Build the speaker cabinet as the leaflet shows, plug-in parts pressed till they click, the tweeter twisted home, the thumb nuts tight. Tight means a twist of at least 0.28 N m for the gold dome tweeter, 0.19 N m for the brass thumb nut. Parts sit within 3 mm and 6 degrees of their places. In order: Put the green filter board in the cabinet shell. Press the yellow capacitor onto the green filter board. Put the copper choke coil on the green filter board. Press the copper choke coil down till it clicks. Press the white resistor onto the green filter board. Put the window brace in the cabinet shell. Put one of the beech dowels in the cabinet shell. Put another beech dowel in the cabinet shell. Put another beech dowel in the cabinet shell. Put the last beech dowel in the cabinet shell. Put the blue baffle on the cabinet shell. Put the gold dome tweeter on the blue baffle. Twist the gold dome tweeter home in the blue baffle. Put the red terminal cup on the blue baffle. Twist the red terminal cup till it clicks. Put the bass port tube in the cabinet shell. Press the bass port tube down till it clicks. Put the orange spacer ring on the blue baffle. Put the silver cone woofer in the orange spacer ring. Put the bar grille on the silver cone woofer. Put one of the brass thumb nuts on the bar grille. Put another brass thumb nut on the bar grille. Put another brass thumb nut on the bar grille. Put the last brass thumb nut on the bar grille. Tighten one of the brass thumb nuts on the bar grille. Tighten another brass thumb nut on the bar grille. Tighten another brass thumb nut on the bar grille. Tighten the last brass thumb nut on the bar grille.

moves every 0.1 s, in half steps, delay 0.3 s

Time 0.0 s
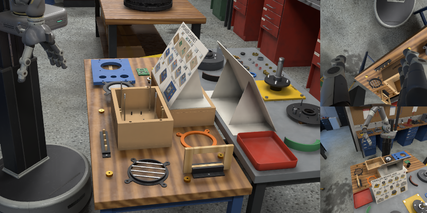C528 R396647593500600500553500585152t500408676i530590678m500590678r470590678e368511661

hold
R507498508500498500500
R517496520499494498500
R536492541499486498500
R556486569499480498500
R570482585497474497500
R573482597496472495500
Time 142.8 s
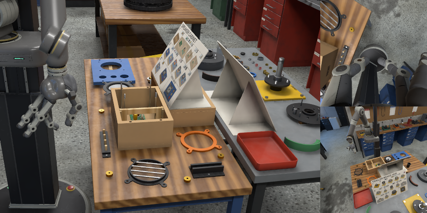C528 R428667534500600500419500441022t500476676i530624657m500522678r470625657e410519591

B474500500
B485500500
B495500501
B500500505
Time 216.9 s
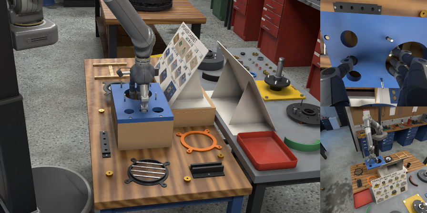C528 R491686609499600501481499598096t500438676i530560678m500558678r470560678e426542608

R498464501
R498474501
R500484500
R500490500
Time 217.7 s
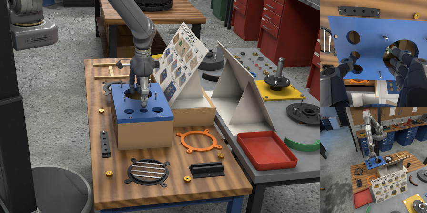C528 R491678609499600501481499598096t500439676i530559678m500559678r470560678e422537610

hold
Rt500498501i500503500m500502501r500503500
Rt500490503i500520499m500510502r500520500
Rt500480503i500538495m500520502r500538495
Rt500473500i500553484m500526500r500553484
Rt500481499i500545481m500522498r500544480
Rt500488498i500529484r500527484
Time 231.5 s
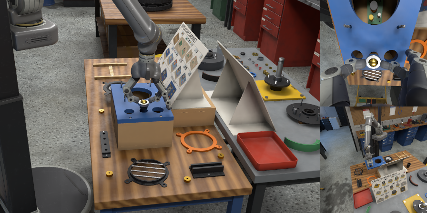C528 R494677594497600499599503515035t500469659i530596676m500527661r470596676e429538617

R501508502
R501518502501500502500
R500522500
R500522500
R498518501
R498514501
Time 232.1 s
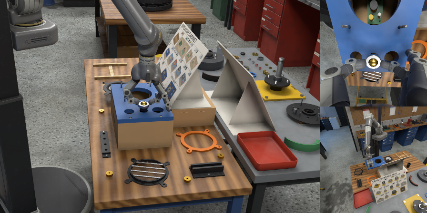C528 R494680594496600499599504515035t500469659i530596676m500527661r470596676e430540617

R498512501
R499512502
hold
hold
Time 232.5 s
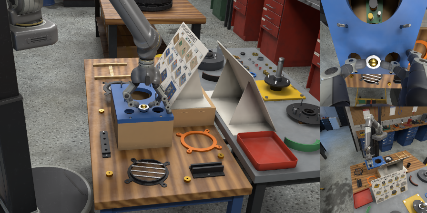C528 R494682594498600499599502515035t500469659i530596676m500527661r470596676e431541616

hold
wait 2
Rt500519490m500472485r500499500
R501510502500504506500t500522488m500468482
R500510500500528506500t500523487m500467480
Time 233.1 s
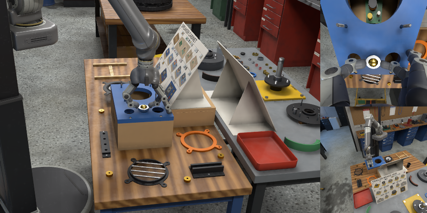C528 R494683594500600499599501515035t500469659i530596676m500527661r470596676e431541615

R500508500500556506500i500498500r500498501
R499508498500568506500i500497501
R499506498500570508500
R499506498502572508500
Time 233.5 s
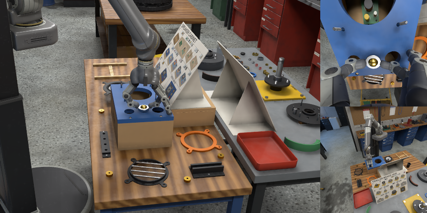C528 R494683594500600500600500501034t500469659i530598675m500527661r470598675e431541616

R500506500502572506500
R498506499500570506500e515508516
R498506499500570506500
R498506499502572506500
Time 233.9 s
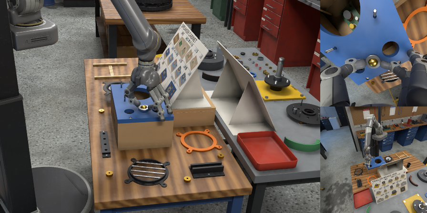C528 R494683594499600502587502450034t500469659i530599674m500527661r470595676e434541620

R500504500503570503500
R498502501501568502500
R498500501500568500500
R498500501500568500500
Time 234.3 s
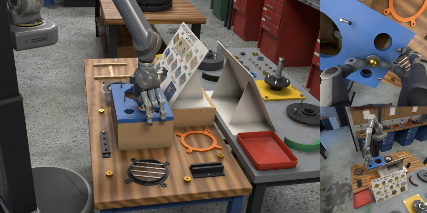C528 R494684594498600503549503413034t500469659i530595676m500527661r470595676e436542624

R498500501501564502500
R498500501501538502500
R500500500500512500500
hold
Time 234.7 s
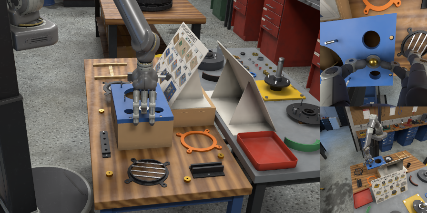C528 R494684594500600504505504400034t500469659i530595676m500527661r470595676e439541628

hold
R500500500500512500500
R500500500500524500500
R500500500500518500500
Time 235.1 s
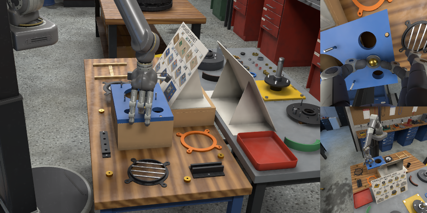C528 R494684594500600504487504401034t500469659i530595676m500527661r470595676e440542630

hold
hold
hold
hold
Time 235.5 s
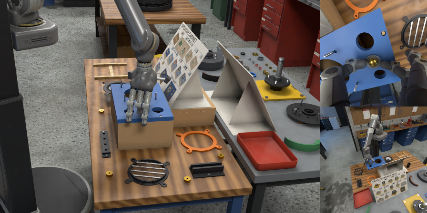C528 R494684594501600503476503403034t500469659i530595676m500527661r470595676e440542631

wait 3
R500500500500514500500
R500500500500526500500
R500500500500518500500
hold
hold
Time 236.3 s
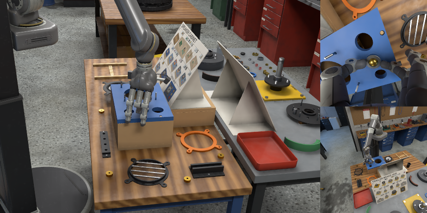C528 R494684593501600503469503405034t500469659i530595676m500527661r470596676e440542632

Rt500518490m500474486r500497501
Rt500506497m500490496r500499500
R500498500t500499500m500501500r500500501
R500496500t500498500m500502500r500500501
R500484500t500496500m500504500r500499501
R500470500t500495500m500505500
R500468500t500493501i500514493m500508501r500511493
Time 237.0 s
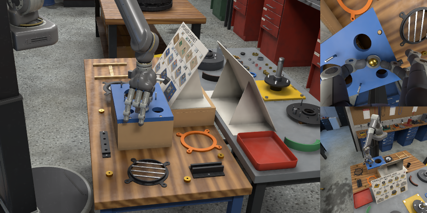C528 R494684593501600503465503407035t500469659i530595676m500527661r470600674e441542633

R500476500t500496500i500520489m500506500r500515491
R498486501i500522486r500516490
R498492501i500516489m500501500r500515489
Ri500511491r500512491
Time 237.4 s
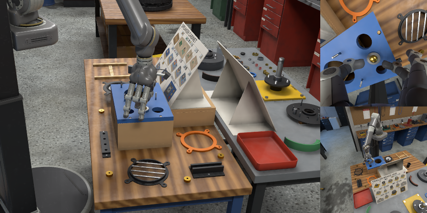C528 R494678593501600503464503407046t500464659i530601673m500533662r470604672e439539634

Ri500507494r500509493
hold
Ri500505496
Rr500501499
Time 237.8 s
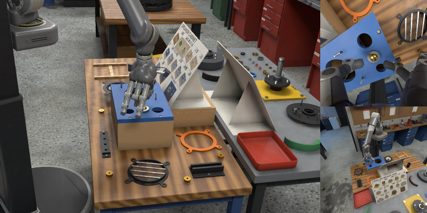C528 R494677593501600503464504407050t500463659i530622660m500536661r470620661e438538635

hold
Ri500501499
hold
R500500500500498500500
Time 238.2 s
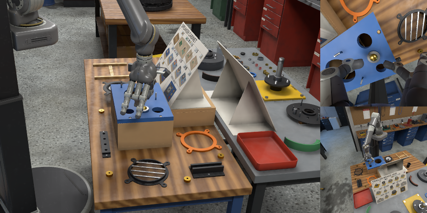C528 R494677593501600503464504407050t500463659i530623658m500536662r470623659e438538634

R501502502500490500500
R501504502498478501500
R500508500496460499500e495500485
R500514500495442497500
R500516500493428498500
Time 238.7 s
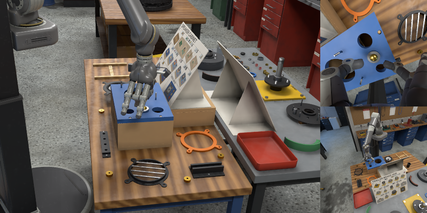C528 R494677594501600503467504406050t500463659i530625657m500536662r470623659e438538634

R500516500492424500500
R502514499494434500500
R502512499496446499500
R500512500498464499500
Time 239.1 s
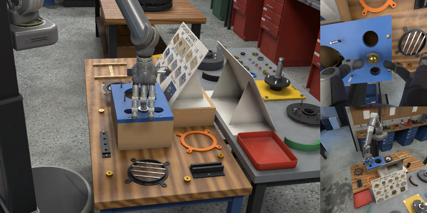C528 R494679593501600501501501400050t500462659i530625657m500536662r470623659e437538631

R498510501498480499500
R499512502500490500500
R500512500500498500500
R499508498
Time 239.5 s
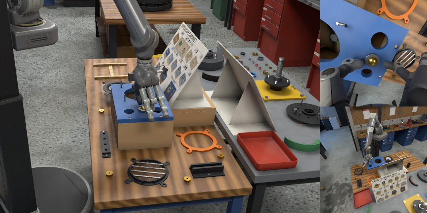C528 R494683593502600497549496413050t500462659i530625657m500536662r470623659e436539628

R500502500
hold
hold
Rt500504499m500496499
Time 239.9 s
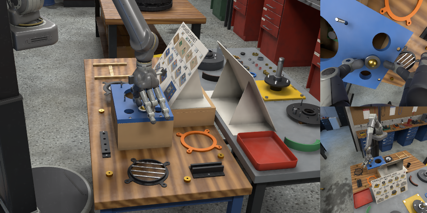C528 R494685593502600496553496415050t500462659i530625657m500536662r470623659e437540627

Rt500505499m500495499
hold
Rm500496499
Rt500497500m500494499
hold
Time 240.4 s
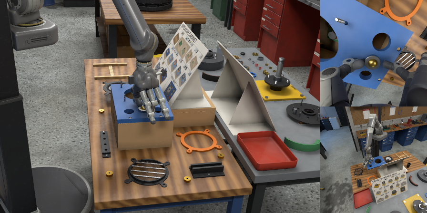C528 R494685593502600496553496415045t500465659i530625657m500533661r470623659e437540627

Rm500495500
Rm500495500
Rm500499500
Rt500503500i500498502m500496498r500500499
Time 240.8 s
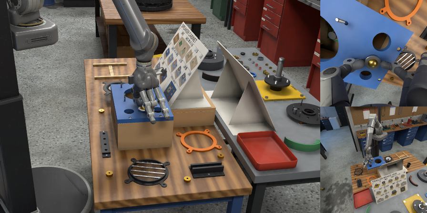C528 R494685593502600496553495415039t500465658i530625657m500527660r470623659e437540627

Ri500496503r500499501
Rt500503499m500495498r500499501
hold
Ri500497502
R499500502500502500500t500504499m500493499
